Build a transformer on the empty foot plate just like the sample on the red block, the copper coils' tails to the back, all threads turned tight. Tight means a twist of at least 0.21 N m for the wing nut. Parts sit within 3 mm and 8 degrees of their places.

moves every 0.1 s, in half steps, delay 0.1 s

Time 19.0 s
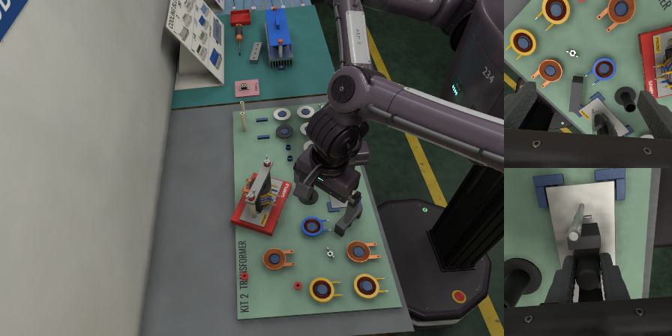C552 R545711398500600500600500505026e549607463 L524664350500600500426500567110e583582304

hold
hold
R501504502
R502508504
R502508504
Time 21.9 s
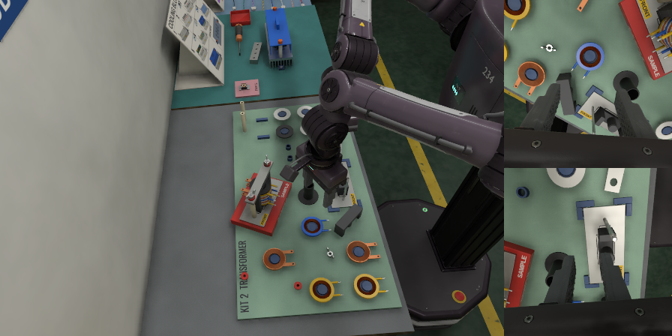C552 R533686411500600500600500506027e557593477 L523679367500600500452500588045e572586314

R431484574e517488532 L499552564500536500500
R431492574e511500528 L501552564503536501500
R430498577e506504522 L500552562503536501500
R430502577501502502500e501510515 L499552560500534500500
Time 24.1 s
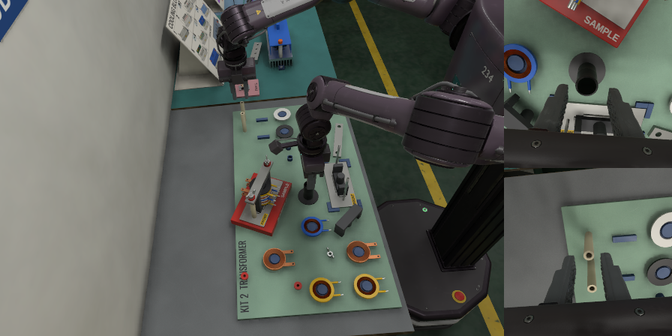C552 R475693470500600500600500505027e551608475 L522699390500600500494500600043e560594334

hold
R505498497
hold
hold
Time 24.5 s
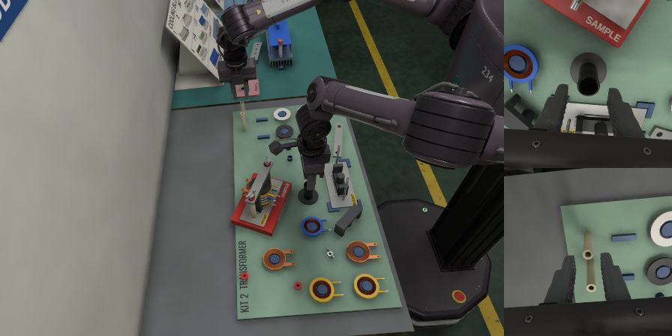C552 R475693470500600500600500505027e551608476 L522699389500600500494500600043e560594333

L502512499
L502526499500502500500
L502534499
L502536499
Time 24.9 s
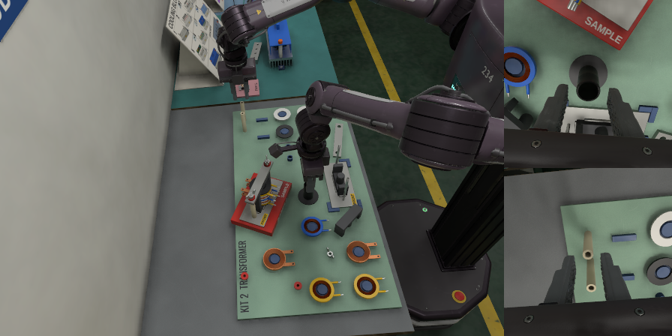C552 R475693470500600500600500505027e551608476 L522703389500600500495500600043e559596334

L504528498
L504518498
hold
hold
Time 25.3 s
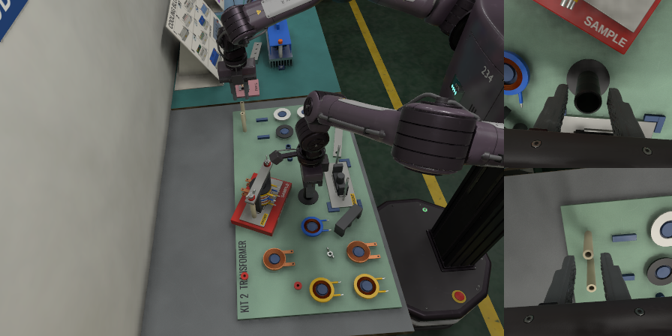C552 R475693470500600500600500505027e551608476 L522708389500600500495500600043e557599335

hold
L502500499501500502476
hold
hold
hold
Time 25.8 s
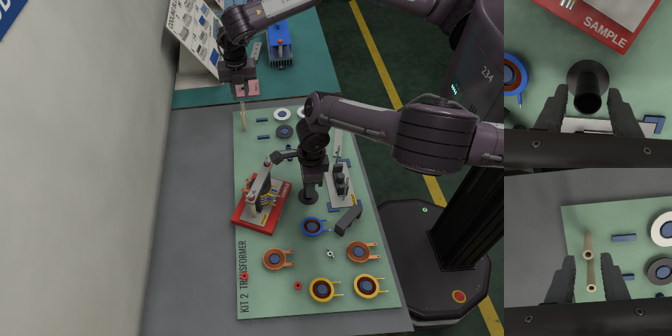C552 R475693470500600500600500505027e551608476 L522708389500600500495500600041e557599335

hold
hold
L504490498
L504478498
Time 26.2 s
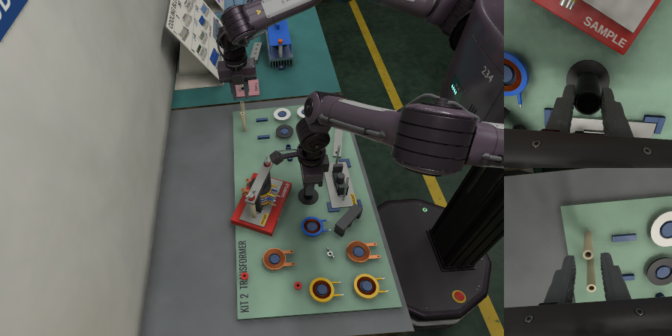C552 R475693470500600500600500505027e551608476 L522708389500600500495500600027e558599334

L509462500e510478502
L522446505e515468499
L544442513e517468494
L563452521e515474495
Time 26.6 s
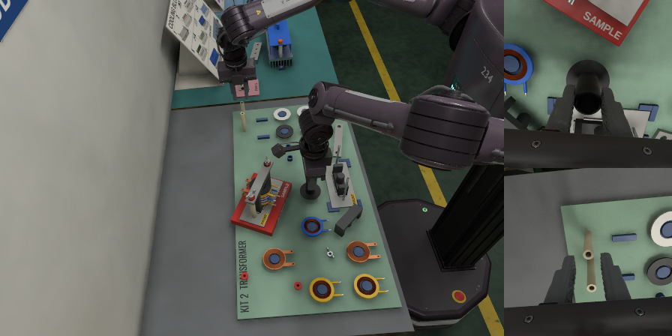C552 R475693470500600500600500505027e551608476 L525699391499600500495500600027e561592333

L574468525499498498500e511482499
L575482524e504490503
L563492521e500496504
L544498514e498500505
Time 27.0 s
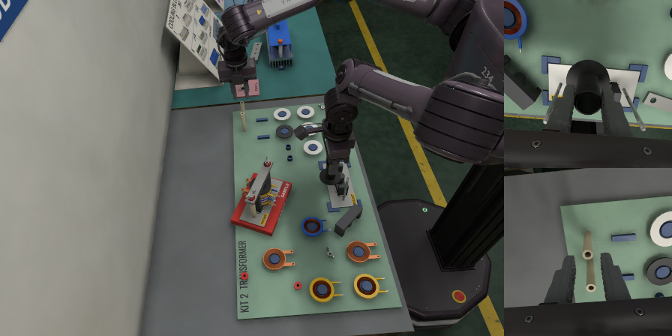C552 R475693470500600500600500505027e551608476 L541693396500600500494500600027e563589333

L526500508e498502505
L512500501
hold
hold
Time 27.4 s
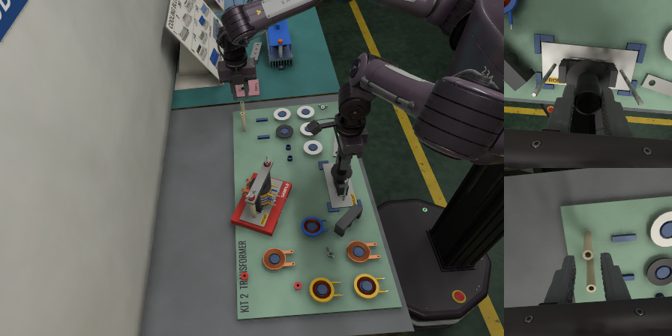C552 R475693470500600500600500505027e551608475 L545693398500600500494500600027e563589333

R505512497 L504508498
R504526500 L504518498
R504536500 L502526499
R504538500 L499528498
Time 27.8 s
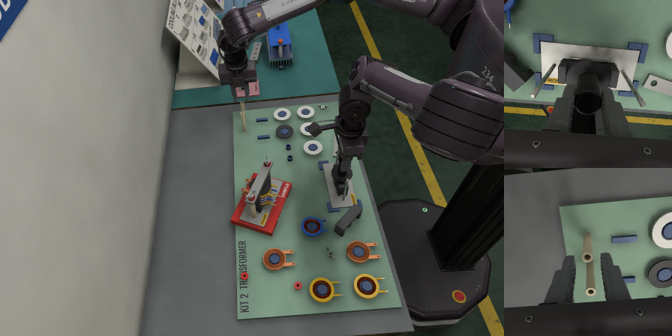C552 R475697470500600500600500505027e550611476 L545696398500600500494500600027e561591334

R504530498 L501530497
R504518498 L504528498
R505506497 L504522498
L502514499
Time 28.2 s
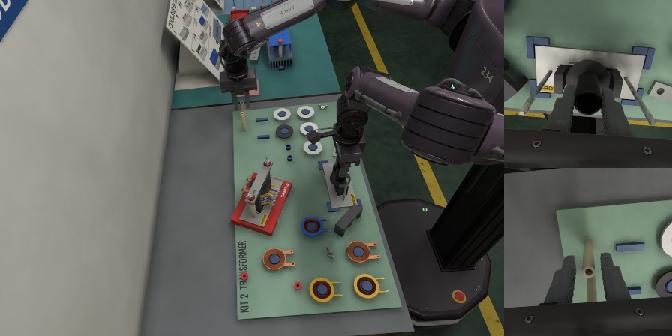C552 R475703470500600500600500505027e550614476 L545702398500600500495500600027e559594335

hold
hold
hold
R504498498500500500480 L503498496500500500513
hold
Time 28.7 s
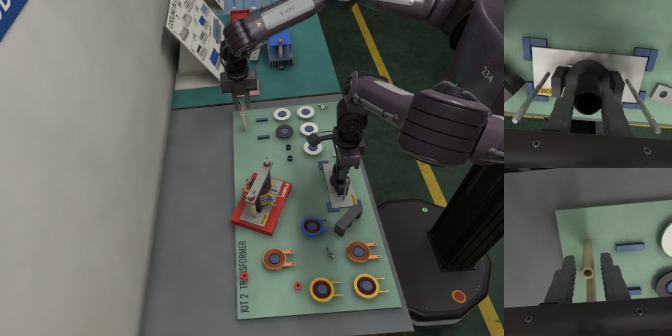C552 R475703470500600500600500505027e550614476 L545704398500600500494500600027e559595335

hold
L502500499
hold
hold
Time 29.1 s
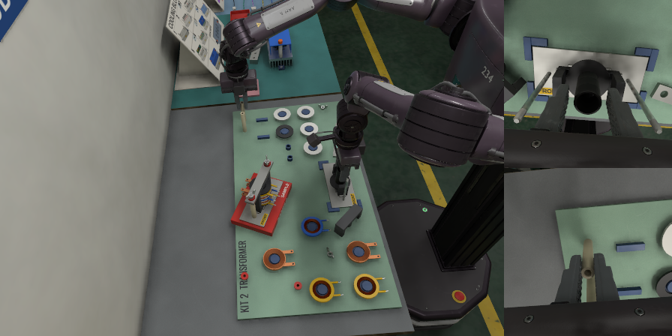C552 R475703470500600500600500505012e550614476 L545704398500600500495500600040e559595336

R506490499 L502490499
R506474499 L502474499
R505454497 L504454498
R507436497 L504436498e521466488
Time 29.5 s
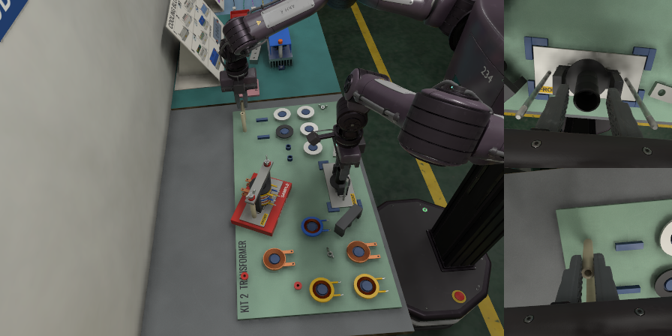C552 R475700470500600500600500505012e550611477 L545700398500600499494501600040e561592334

R520430486 L503436496500504500532e522464490
R540434468 L502448495500508500500e517472490
R559446452e523464535 L502460486500516500500e518478483
R572456442e527470538 L503462468500526500500e523478469
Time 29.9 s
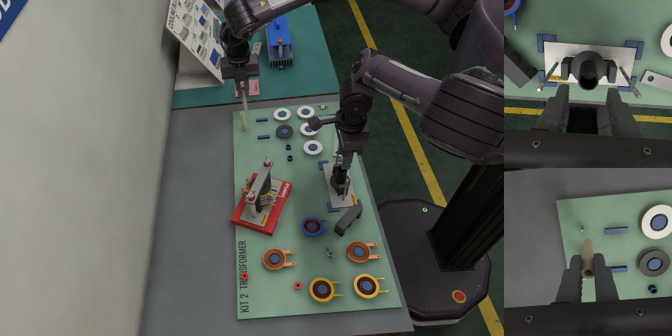C552 R481685465499600500600501505012e555601483 L545687397500600500499500600040e566585331

R577464437e526464527 L506472451500532500500e527480459
R579468432e526462517 L504486438500534500500
R580474431e524462509 L506500433500536500500
R579478434e520470504 L506508433500536500500
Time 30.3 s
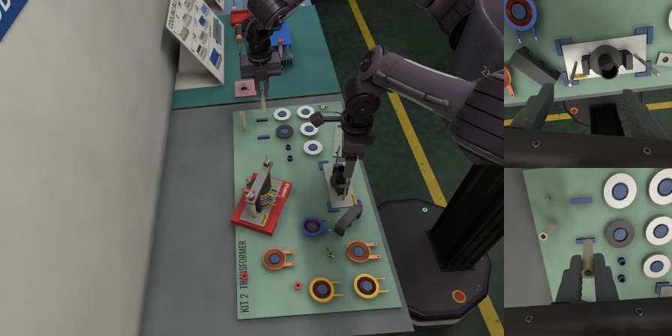C552 R497678452499600500600501505012e562592489 L546683386500600500524500597072e572582320

R579480434e514478502 L505514436500534500500
R579482434e514472493 L503518437500534500500
R579482434e512474488 L504520438500536500500
R580484431e506484489 L506520438500536500500e514522454
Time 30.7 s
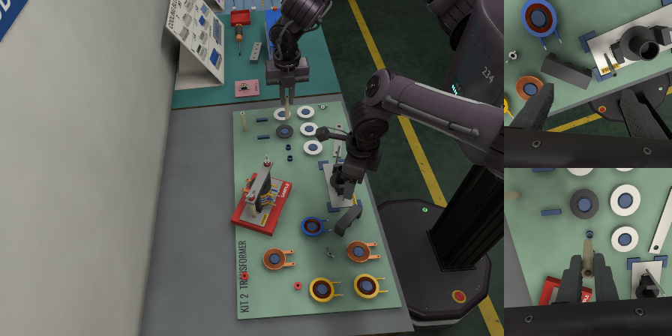C552 R515674437499600500600501505012e566586489 L547686372500600500549500587072e578582310

R580484431e505478482 L506522438498534501500e508542443
R579486432e508472474 L504524438498534501500e508552441
R578488435e502480472 L504526438500536500500e513554443
R577488437e496488473 L505526440500536500500e521542450
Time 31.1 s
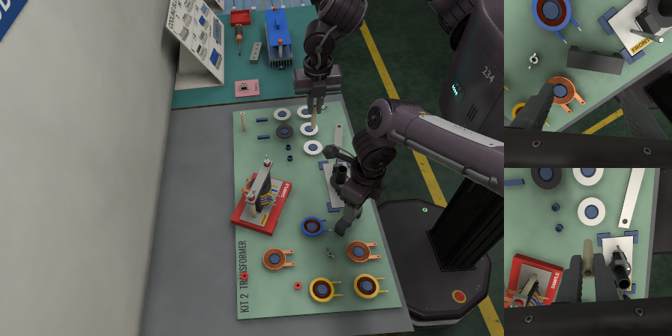C552 R532671422499600500600501505012e568581485 L548692358500600500571500571072e581593297

R564490448e495494476 L506526442498534501500
R546494465e495496480 L504526443498534501500e526534461
R526496481 L504526443500536500500e529542458
R512498492 L504528443500536500500
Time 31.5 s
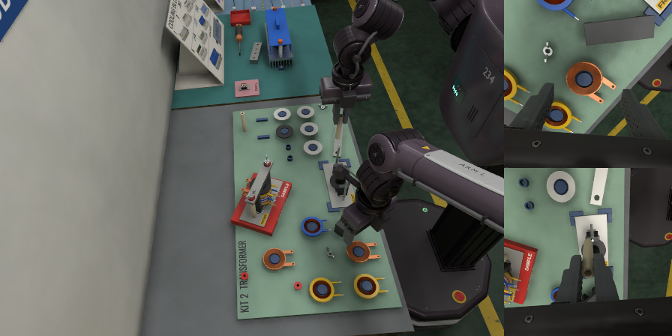C552 R544669412500600500600500505012e568580481 L549698345500600500587500549072e588601287

L504530443498534501500
L504528443498534501500e531542468
L505528445498536501500
L504528447500534500500e532538474
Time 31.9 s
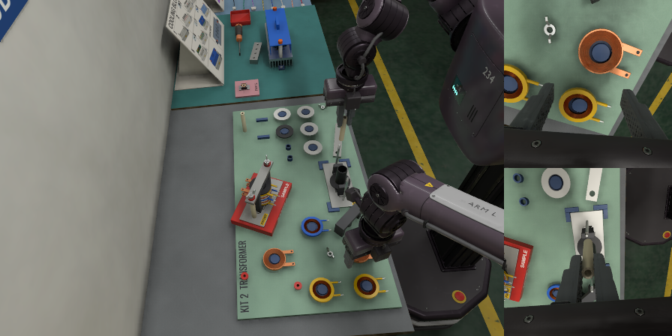C552 R545669412500600500600500505012e567580481 L549705332500600500597500524072e596609280

L504522456500526500500e525532482
L504514471498518501500
R502500504 L502506486498512501500
L502502495
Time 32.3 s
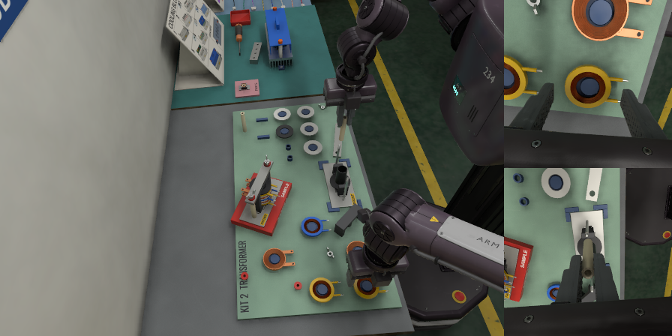C552 R545669411500600500600500505012e567580481 L550709323500600500600500506072e601614277

L502500499
hold
hold
hold
hold
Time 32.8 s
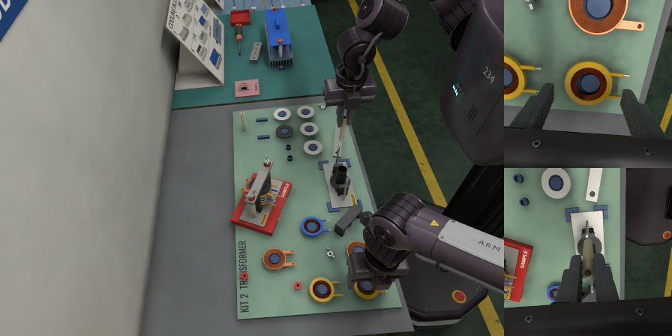C552 R545669412500600500600500505012e567580481 L550710322500600500600500505072e601614277

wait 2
R500498504 L503498505
hold
L502498504
R502500504
L501498502
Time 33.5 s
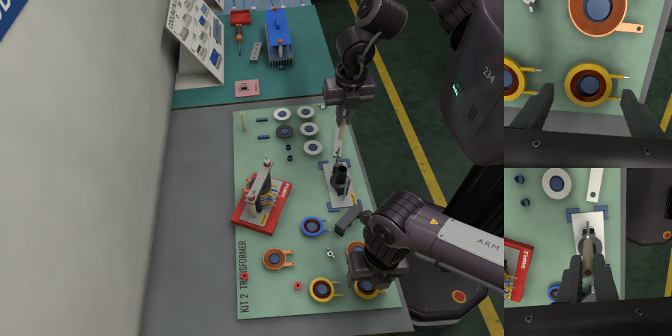C552 R544669412500600500600500505012e568580481 L550710323500600500600500505072e600614277

hold
R503510501 L501510502
R503522501 L504524503e493520499
R501526502 L503528501
R501524502 L503522501
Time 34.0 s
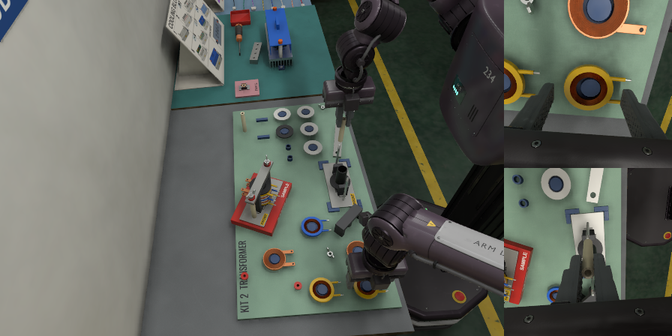C552 R545672412500600500600500505012e566581481 L550713323500600500600500505072e599617277

R504520503 L501510502
R504516503 L504502503
R502524504
R502538504
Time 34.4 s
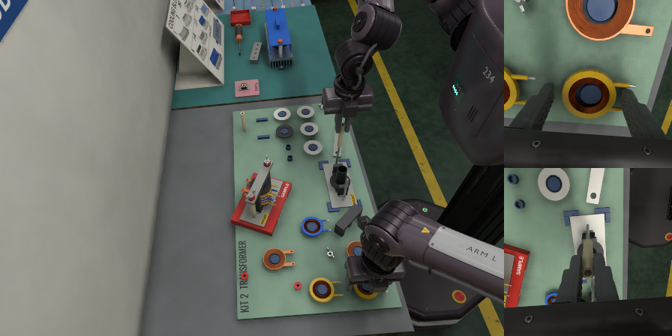C552 R544677412500600500600500505012e564584481 L550716323500600500600500505072e599617277

R501550502
R503560501
R503566501e477528484
R503564501
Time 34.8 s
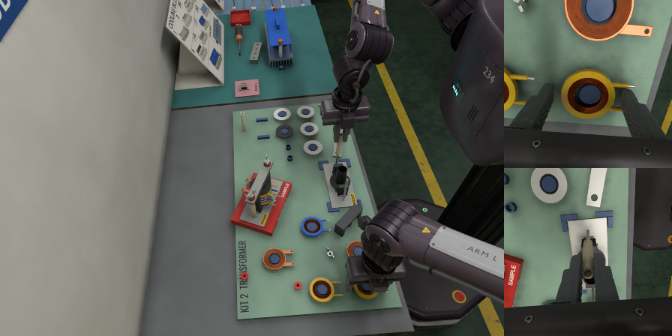C552 R544689412500600500600500505012e559590478 L550716323500600500600500505072e599617277

R501552502
R502540504
R502526504
R503516501
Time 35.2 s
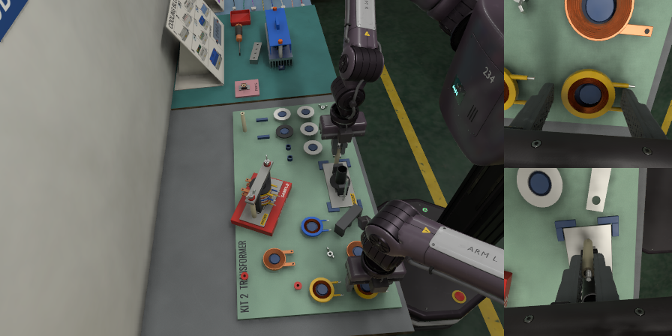C552 R544700412500600500600500505012e556595477 L550716323500600500600500505072e599617277

R503508501
hold
hold
R502502504500500500513 L501500502500500500476
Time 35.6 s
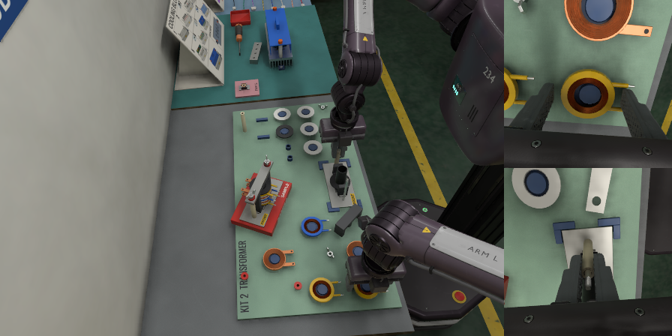C552 R544702412500600500600500505012e555595476 L550716323500600500600500505072e599617277

hold
hold
hold
hold
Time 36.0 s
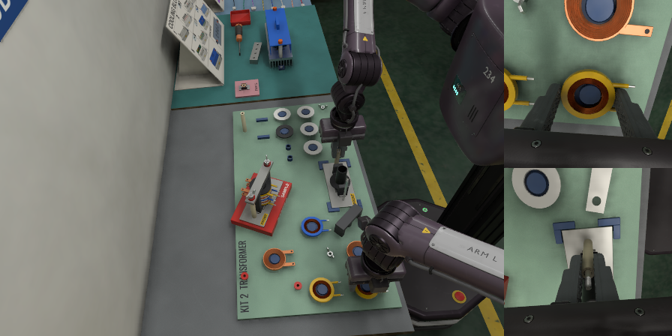C552 R544702412500600500600500505021e555595476 L550716323500600500600500505057e599617277

R503500501
R503492501 L501492502
R503476501 L501476502
R503458501 L501458511
